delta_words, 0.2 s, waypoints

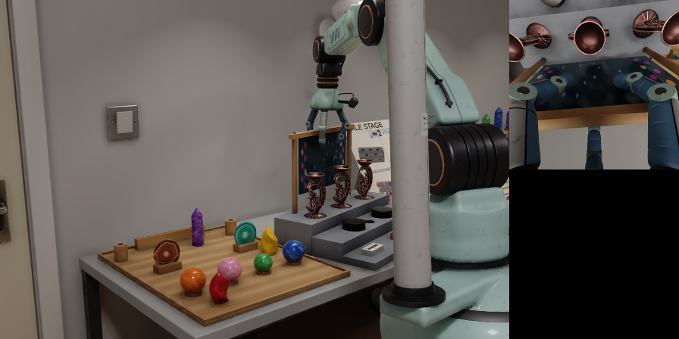R 193 208 1553, -4 100 2, -97 -3 -25, 55, tips 0 -36 146, 30 18 147, -30 18 146. Base. Camera 469, 0 18 98, 100 2 0

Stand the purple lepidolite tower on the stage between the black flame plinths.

R right 3 up 2 near 2 close 1t500501500i500500500m500500500 B500500500
